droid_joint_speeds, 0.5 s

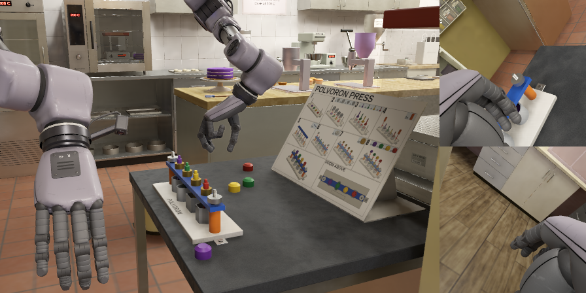R joints 39 -20 31 147 38 -152, 620 59 124, 0 0 -100, 100 0 0, 96, tips 15 -12 123, 26 105 124, 5 106 125, -16 106 122, -40 102 103. L joints -26 48 104 78 -88 -115, 187 415 129, 0 0 -100, 50 86 0, 32, tips 15 -23 124, 23 -70 125, 5 -71 126, -11 -40 66, -27 -38 59. Torso joints 725. Base. Camera 1144 37 397, -90 35 -25, 37 93 0

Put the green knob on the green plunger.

[0.00, 0.00, 0.00, 0.00, 0.00, 0.00, 0.00, 0.000, 0.000, 0.000, 0.000, 0.000, 0.000, 0.000, 0.000, 0.000, 0.000, 0.000, 0.000, 0.000, 0.000, 0.000, 0.15, -0.02, -0.69, 0.00, 0.00, -0.60, 0.66, 0.000, 0.000, 0.000, 0.000, 0.000, 0.000, 0.000, 0.000, 0.000, 0.000, 0.000, 0.000, 0.000, 0.000, 0.000, 0.000, 0.000, 0.000, 0.000]
